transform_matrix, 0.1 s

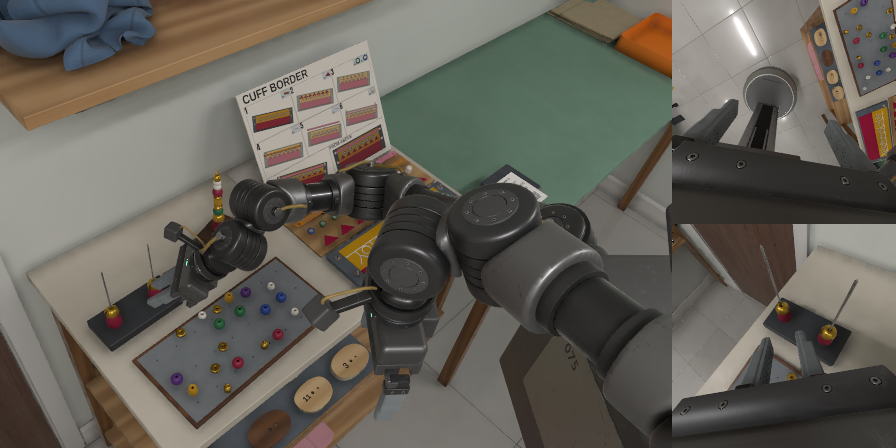R 694 -388 132, 71 -5 -70, -7 -100 0, 30. L 383 -56 446, 0 0 -100, 0 -100 0, 110. Base. Camera 536 291 1060, -15 -67 -73, -99 9 12
right matrix: 0.702 -0.074 0.708 0.694 -0.051 -0.997 -0.052 -0.388 0.710 0.000 -0.704 0.132; gripper: 0.030
left matrix: 1.000 0.001 -0.001 0.383 0.001 -1.000 0.000 -0.056 -0.001 0.000 -1.000 0.446; gripper: 0.110
base: 0.000 0.000 0.000

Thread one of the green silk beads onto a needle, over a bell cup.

right matrix: 0.711 0.040 0.702 0.654 0.028 -0.999 0.028 -0.391 0.703 0.000 -0.711 0.118
left matrix: 1.000 0.001 0.000 0.383 0.001 -1.000 0.001 -0.056 0.000 -0.001 -1.000 0.446
